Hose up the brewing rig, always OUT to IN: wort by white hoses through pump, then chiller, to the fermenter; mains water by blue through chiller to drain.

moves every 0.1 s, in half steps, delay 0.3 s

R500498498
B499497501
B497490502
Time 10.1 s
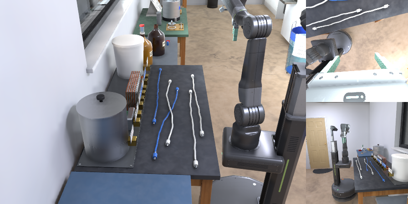C531 R614643668500600500521500598110e612600577

B495480505
R500502502 B492469507
B490460509
B488453511
B486446512
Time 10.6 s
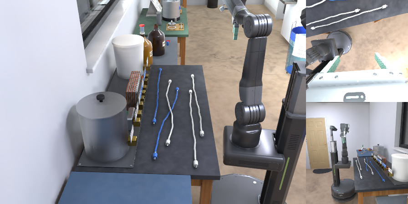C531 R616643675500600500520500598110e615600584

B485441513
B484438514
B484436515
B484435515
B484437515
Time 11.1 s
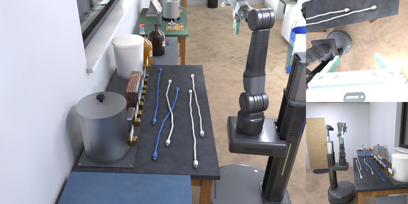C531 R624643703500600500515500599110e628600611

B484440514
B486445513
B488451512
B489458510
B491466508
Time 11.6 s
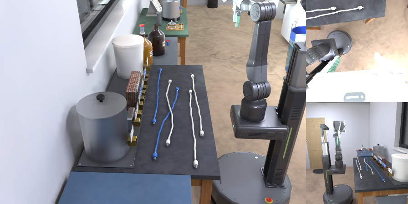C531 R632643734500600500510500600110e640600643

B494476505
B497486503
hold
hold
hold
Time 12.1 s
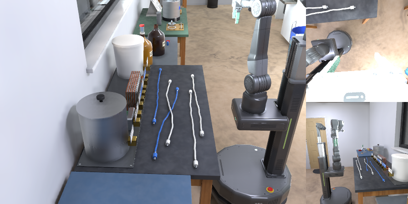C531 R634643749500600500507500600110e646600658

R500500500
hold
hold
hold
R483504484500498502460
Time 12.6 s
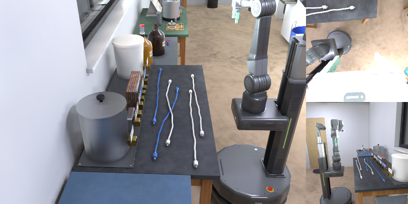C531 R634643749500600500507500600110e645600658

R465510471500498502460
R447516458501496504460
R433522448501494506460
R421524438501494506460
R416526432501494506461
R414528433499492508500
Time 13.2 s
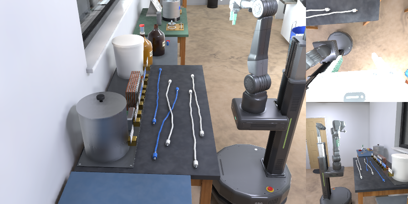C531 R625646742498600500505500600072e647599651

R414528433499492508500
R414526433499494508500
R414528433499494508500
R416528432499492508500
R418528430499492508500
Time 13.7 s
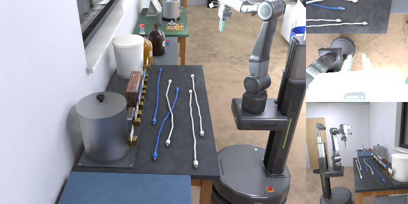C531 R603654724492600500498500600031e652599642

R419528426499494508500
R423528423499494508500
R430526418499492508500
R436526413497492509500
R443528408497492509500
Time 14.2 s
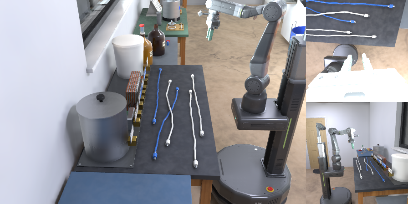C531 R580662705485599499492499600031e656599641

R449528405499492508500
R454528402499494506500
R458528401497494507500
R460528401497492509500
R460526401497492509500
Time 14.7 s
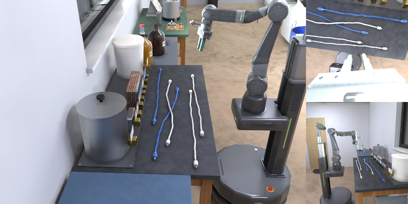C531 R565670680479598498484499599031e660599642

R462526399497492509500
R462528399497494507500
R462528399497494507500
R462528401497492507500
R466526410497492507500
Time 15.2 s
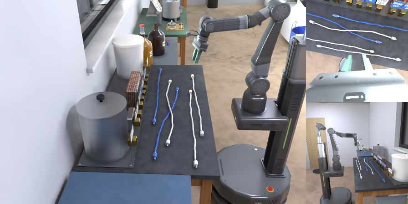C531 R554677653473596494478499598031e658599646

R469522422497494507500
R477516441499496504500
R484510462499498504500
R493504479
R498500490
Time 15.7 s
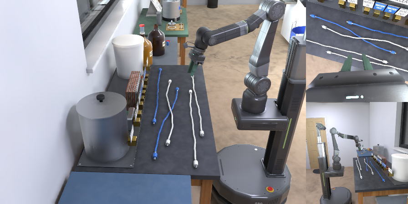C531 R545684628468594491472500596031e650599645

R500500498
hold
hold
R492508485500492500500
R481520467500484500500
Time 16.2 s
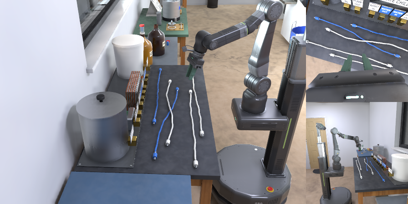C531 R544685624467594491472500596031e648599644

R470532448500476500500
R461538433500470500500
R455544422500466500500
R452548416500464500500
R452550416498464500500
R452550416498462500500
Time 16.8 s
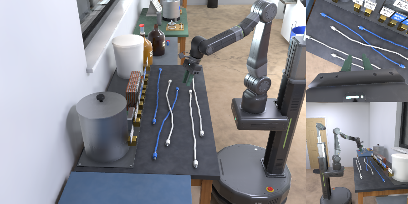C531 R536693611470594484453500588031e634600637

R454550416500462500500
R454550416500462500500
R457554420498462500500
R460560423498462500500
R465568431498464502500
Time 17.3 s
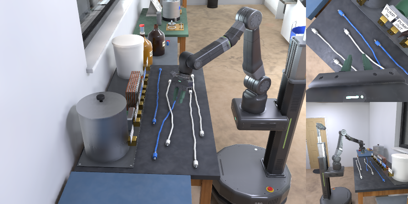C531 R523707587478594475425500566031e611608624

R472576436498464502500
R479578445498464500500
R487576454498468500500
R493562469500478500500
R497544482500486500500
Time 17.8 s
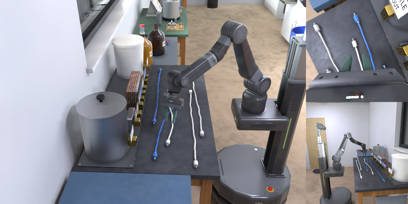C531 R513726567488594469407500536031e592622610

R499522492
R500508498
hold
hold
hold
